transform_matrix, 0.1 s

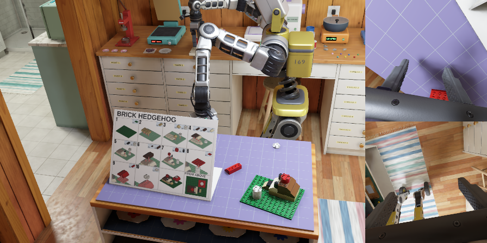R 488 -285 229, 0 0 -100, 0 -100 0, 110. L 313 427 76, 0 0 -100, 85 52 0, 61. Base. Camera 14 1709 1019, 24 -80 -55, -97 -24 -8
right matrix: 1.000 0.000 0.001 0.488 0.000 -1.000 0.000 -0.285 0.001 0.000 -1.000 0.229; gripper: 0.110
left matrix: -0.521 0.853 -0.003 0.313 0.853 0.521 -0.001 0.427 0.001 -0.003 -1.000 0.076; gripper: 0.061
base: 0.000 0.000 0.000

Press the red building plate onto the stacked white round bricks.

left matrix: -0.558 0.830 -0.003 0.365 0.830 0.558 -0.001 0.400 0.001 -0.003 -1.000 0.069; gripper: 0.066
